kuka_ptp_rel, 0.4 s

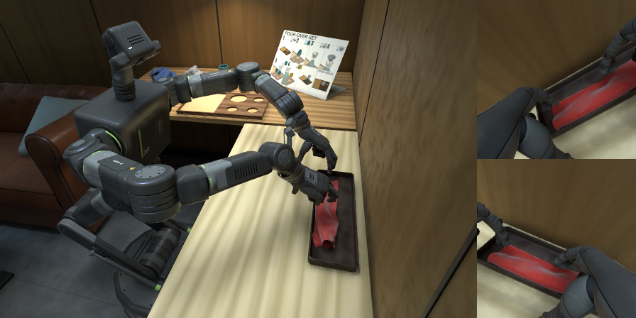R joints 112 27 -105 80 -98 47 -114, 658 -50 81, -5 34 -94, 100 2 -5, 88, tips 15 -5 125, 24 98 125, 7 98 125, -10 40 66, -22 39 60. L joints 105 30 -92 84 69 -64 65, 649 86 78, -4 -19 -98, -100 -2 5, 89, tips 15 5 125, 24 -98 126, 7 -99 125, -10 -40 66, -22 -39 59. Torso joints 174. Base. Camera 678 -723 696, -27 76 -59, 95 29 -7

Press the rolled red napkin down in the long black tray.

R: PTP_REL {A1 8.99, A2 8.11, A3 -1.35, A4 17.18, A5 -5.30, A6 8.45, A7 7.61}
R: GRIP(87.6)
L: PTP_REL {A1 5.50, A2 6.18, A3 1.21, A4 16.28, A5 -1.94, A6 -7.56, A7 7.22}
